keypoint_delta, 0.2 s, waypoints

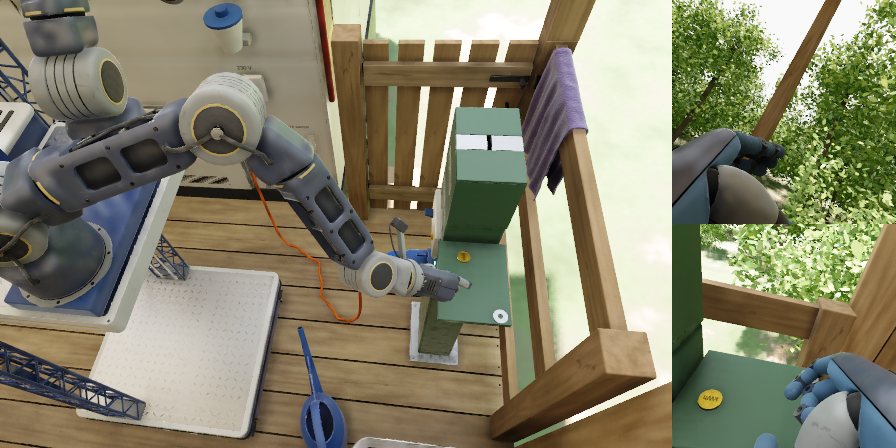R 138 808 375, 26 82 51, 89 0 -45, 23, tips 13 15 91, 13 64 91, 5 37 62, -8 34 55. L -206 436 867, 68 -6 -73, -64 43 -63, 81, tips 13 10 103, 18 -89 104, 3 -89 105, -11 -90 102. Camera 1757, -8 85 53, 100 9 0

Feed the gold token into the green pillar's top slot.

R500500500495499501503499498t499500500i500500500m500500500r500500500 L500500500
